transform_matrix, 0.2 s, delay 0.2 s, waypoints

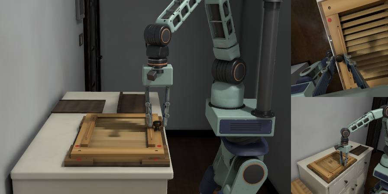R 330 322 66, -1 0 -100, 100 2 -1, 35. Base. Camera 389 1626 480, -1 -97 -25, -100 1 1
matrix: -0.015 1.000 -0.014 0.330 1.000 0.015 -0.003 0.322 -0.003 -0.014 -1.000 0.066; gripper: 0.035
base: 0.000 0.000 0.000

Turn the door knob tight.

matrix: -0.745 0.667 -0.017 0.330 0.667 0.745 -0.005 0.321 0.009 -0.016 -1.000 0.066; gripper: 0.034
